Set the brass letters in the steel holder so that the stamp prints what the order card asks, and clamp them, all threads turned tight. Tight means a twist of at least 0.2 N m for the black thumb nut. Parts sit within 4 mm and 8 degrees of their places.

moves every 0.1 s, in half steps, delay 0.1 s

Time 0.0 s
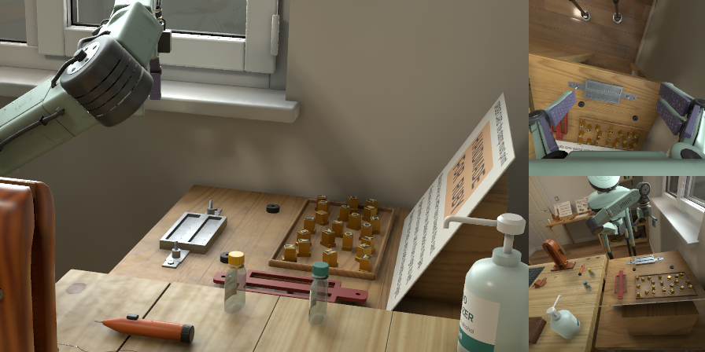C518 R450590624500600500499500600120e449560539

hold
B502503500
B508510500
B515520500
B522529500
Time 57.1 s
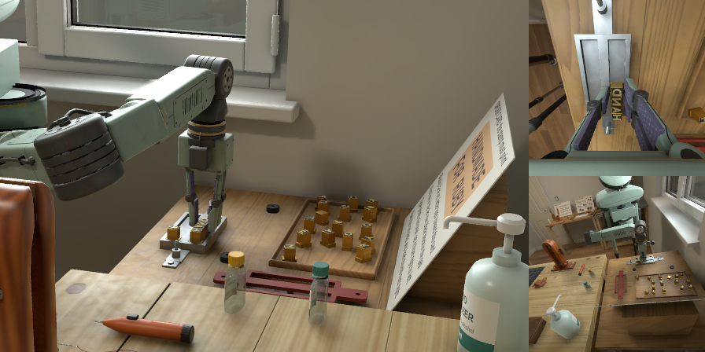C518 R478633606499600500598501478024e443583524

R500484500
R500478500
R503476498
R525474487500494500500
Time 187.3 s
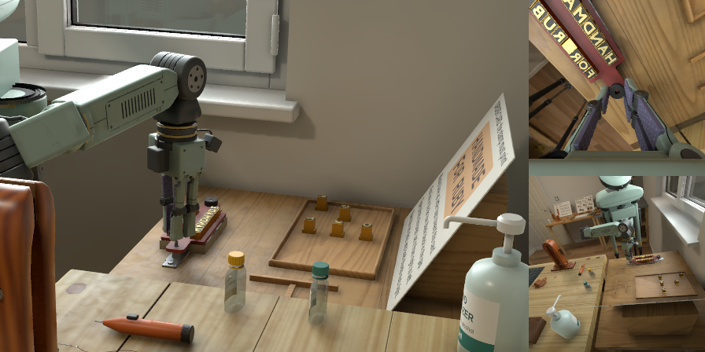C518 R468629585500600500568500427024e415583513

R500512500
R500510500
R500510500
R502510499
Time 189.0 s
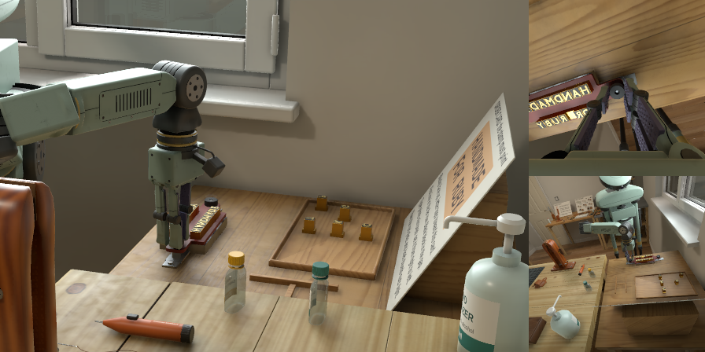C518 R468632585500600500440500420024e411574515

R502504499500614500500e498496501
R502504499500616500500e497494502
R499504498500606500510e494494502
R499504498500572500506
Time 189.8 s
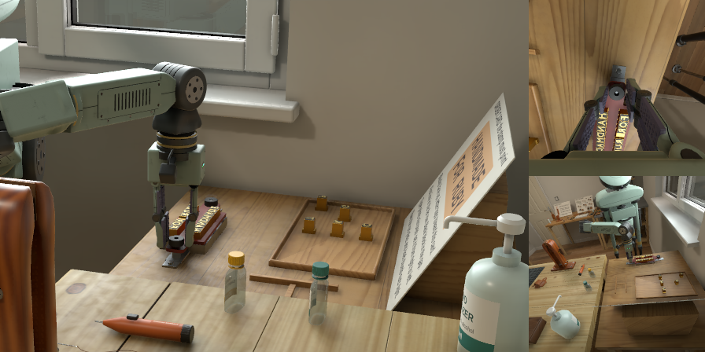C518 R468632585500600500400500508030e410572516

R501500502500406500500
R501500502500380500500e530566483
R500500500500374500500
R500500500500374500500e519542493
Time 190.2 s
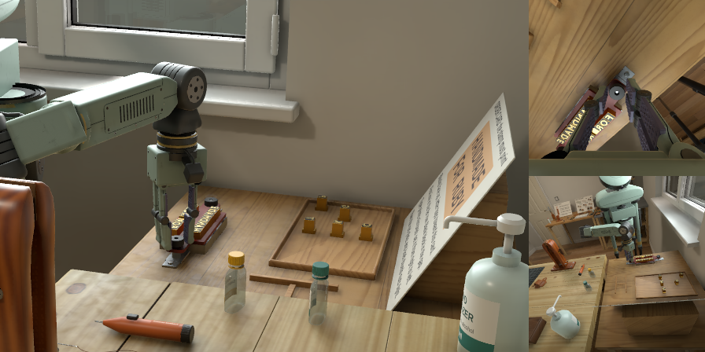C518 R468632585500600500417500445030e414580513

R500500500500378500500e506512498
R500500500499376498500e504502502
R500500500500372500500e500498500
R500500500500374500500e506506501
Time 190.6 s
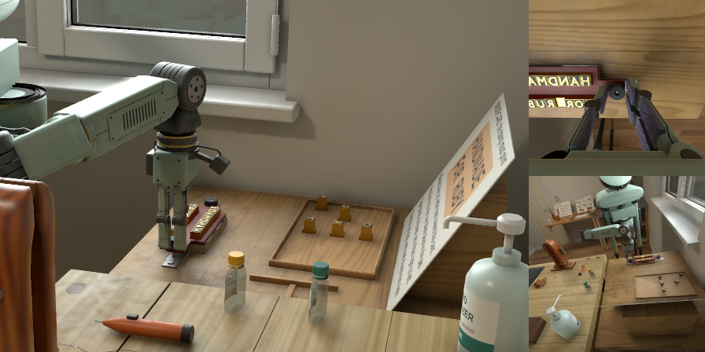C518 R468632585500600500489500401030e416586512

R500500500500374500500e500500500
R500502500500376500500e497496499
R499500498500374500500e501500502
R499500498500374500500e497500499
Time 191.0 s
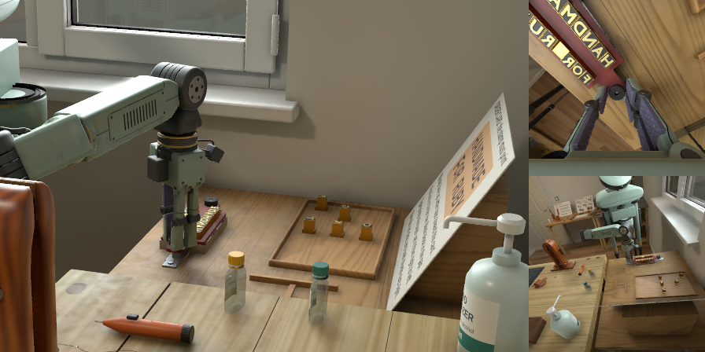C518 R468632585500600500571500429030e416586512

R500500500500372500500e496498498
R500500500500374500500e500498500
R500500500500372500500e500500500
R500502500500374500500e503510498
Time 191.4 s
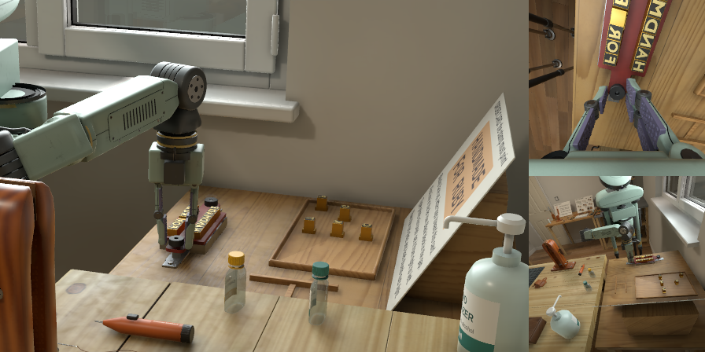C518 R468632585500600500599500511030e416586512

R500500500500374500500e502504499
R500500500500376500500e497496499
R500500500500376500500e496498498
R500500500500374500500e497498499
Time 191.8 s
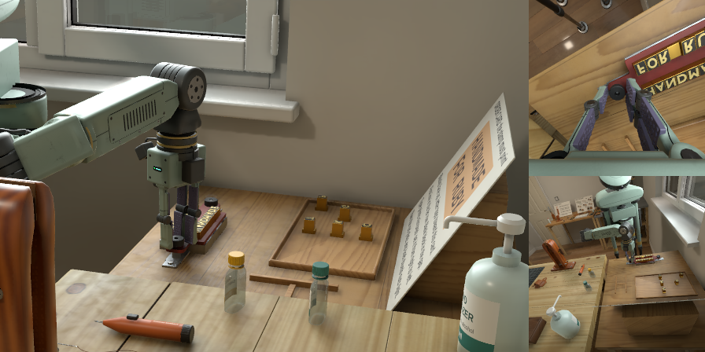C518 R468632585500600500554500584030e416587512

R500500500500372500500e500500500
R502500499500372500500e500498500
R501500502500384500491
R500500500500426500500e511522498
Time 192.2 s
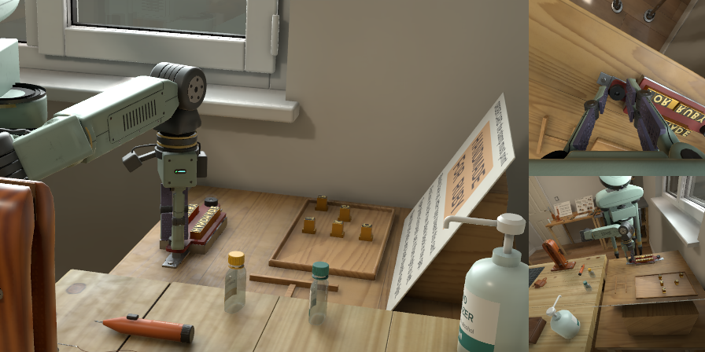C518 R468632585500600500467500595030e416587512

hold
R500500500500496500500
R500500500500508500500
R500500500500550500496
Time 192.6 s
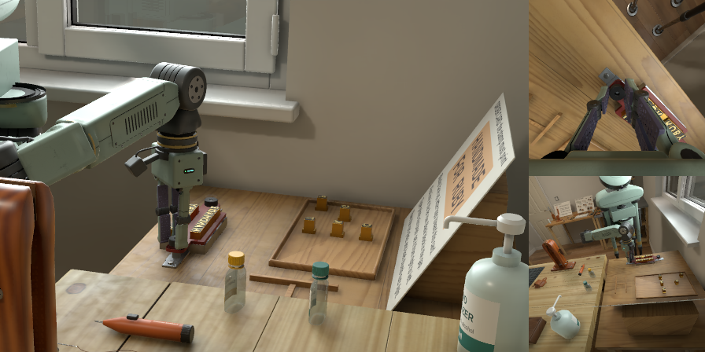C518 R468632585500600500447500585024e417589512

R500500500500596500500e475448506
R500500500500622500500
R500500500500622500500
R500500500500624500500
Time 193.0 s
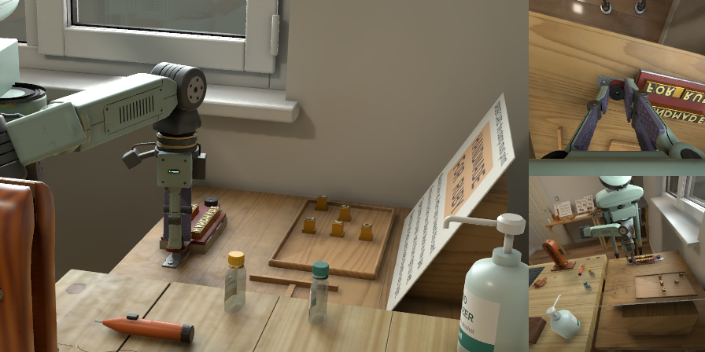C518 R468633585500600500511500599024e414581513

R500500500500624500500e483464511
R500500500500628500500e495490503
R500500500500626500500e500500500
R500500500500626500500e500498500
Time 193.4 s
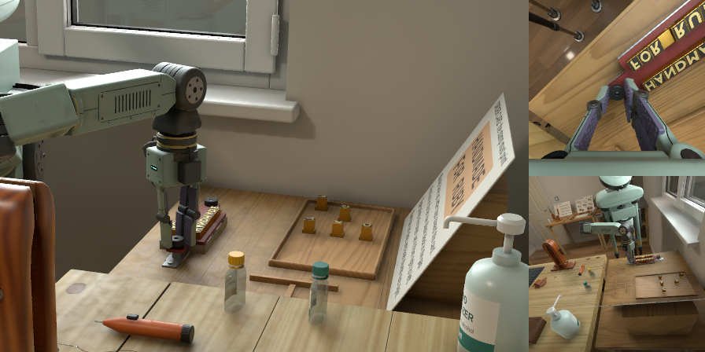C518 R468633585500600500584500554024e410573515

R500500500500626500500e502504499
R500500500500628500500e503506498
R500500500500626500500e500500500
R500500500500624500500e503502501
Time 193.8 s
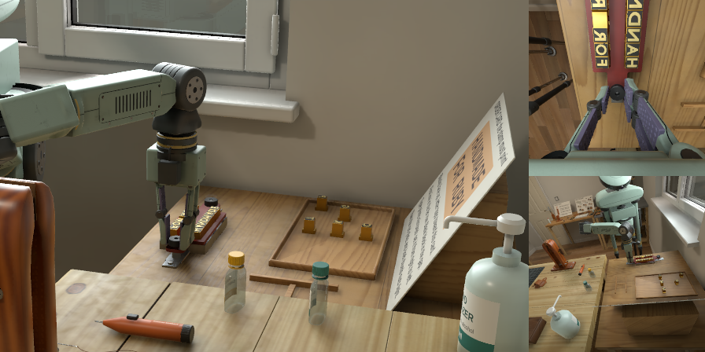C518 R468633585500600500595500468024e411574515

R500500500500624500500e502504499
R500500500500626500500e500500500
R500500500500624500500e500500500
R500500500500626500500e501504497
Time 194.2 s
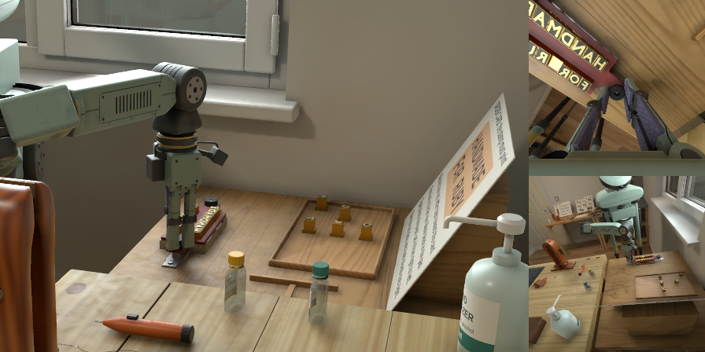C518 R468633585500600500535500406024e411574515

R500500500500626500500e502502499
R500500500500626500500e497496499
R500500500500626500500e501498502
R500500500500624500500e497492502
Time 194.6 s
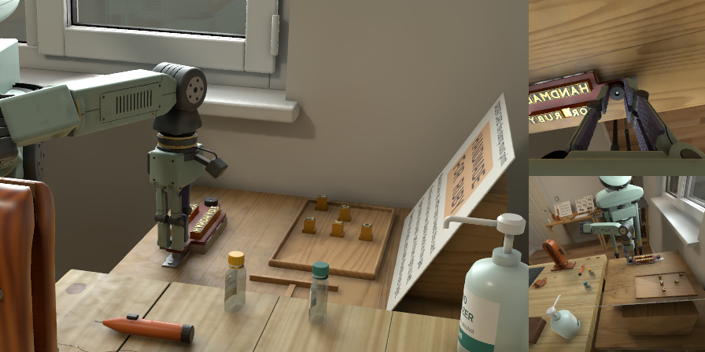C518 R468633585500600500449500414024e411574515

R500500500500624500500e497498499
R500500500500624500500e501506497
R500500500500620500500e496498498
R500500500500576500500
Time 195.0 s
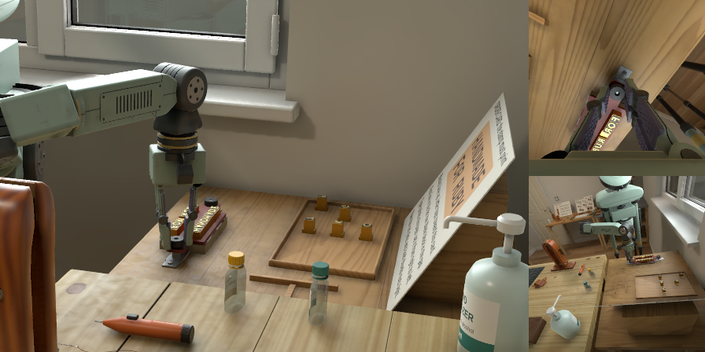C518 R468633585500600500401500485024e411574515

R500500500500532500500
hold
hold
R500500500500500500510
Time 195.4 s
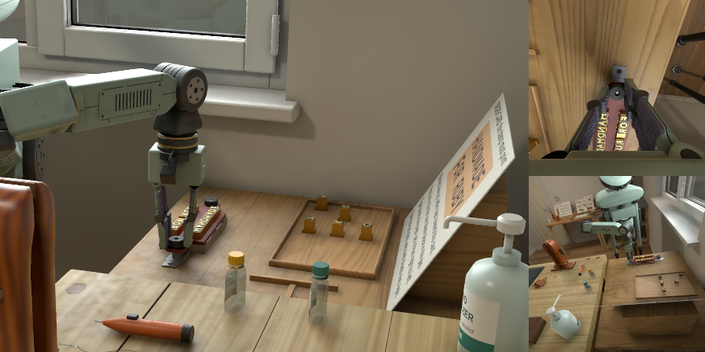C518 R468633585500600500400500509024e410572516

R500500500500500500506
hold
hold
R500500500500492500500
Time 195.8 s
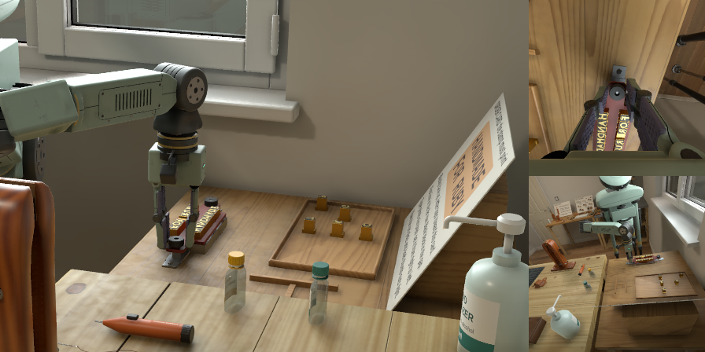C518 R468633585500600500400500509030e410572516

R500500500500452500500
R500500500500406500500
R501500502500380500500e530572481
R500500500500376500500
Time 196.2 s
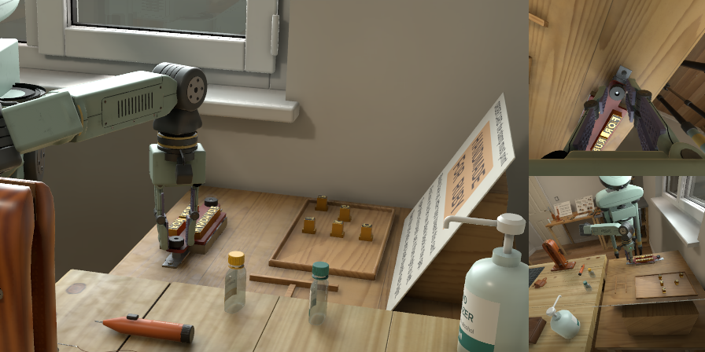C518 R468633585500600500406500466030e412577514

R500500500500376500500e521548492
R498500501500376500500e507520496
R498500501500376500500e498494501
R500500500500378500500e500500500
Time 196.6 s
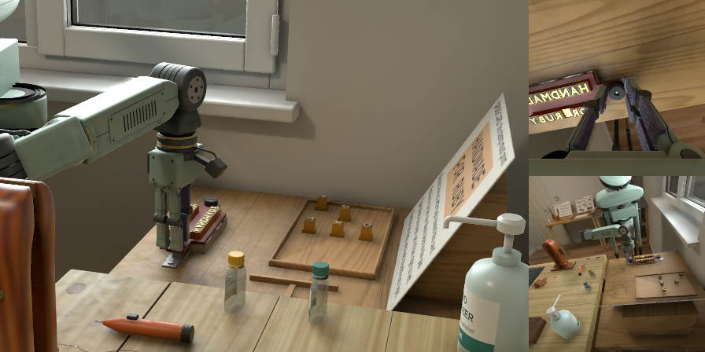C518 R468633585500600500467500406030e416587512

R500500500500376500500e500500500
R500500500500376500500e500500500
R500500500500378500500e500498500
R500500500500378500500e500498500
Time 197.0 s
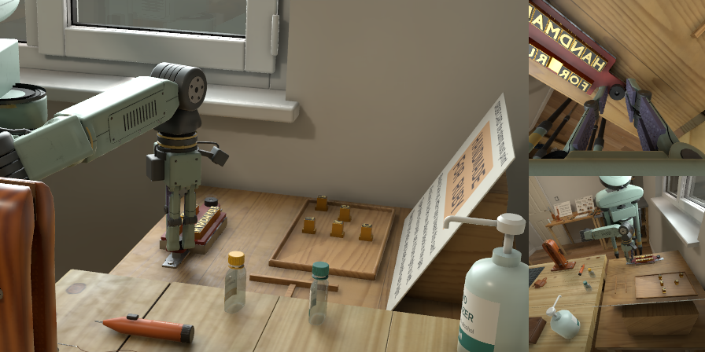C518 R468632585500600500552500414030e416586512

R500500500500376500500e497496499
R500500500500378500500e502504499
R500500500500378500500e499502498
R500500500500376500500e499500498
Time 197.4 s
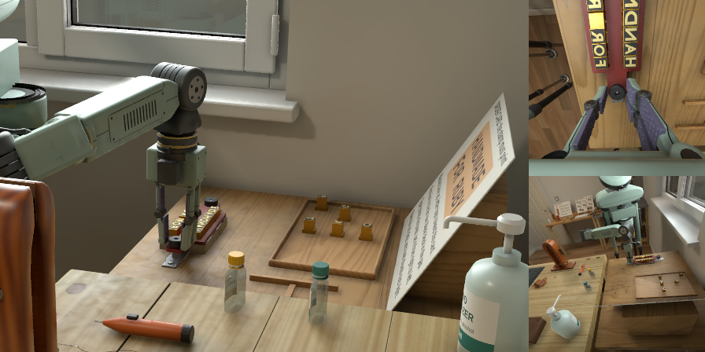C518 R468633585500600500599500485030e416586512

R499500498500376500500e497498499
R500500500500374500500e499500498
R500500500500376500500e502506499
R500500500500376500500e501498502
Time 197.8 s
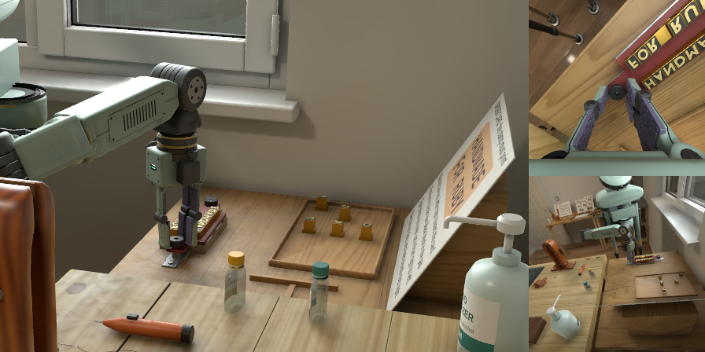C518 R468633585500600500574500567030e416587512

R502500499500378500500e497496499
R502500499500378500500e500498500
R500500500500376500500e502506499
R500500500500384500491e502506499
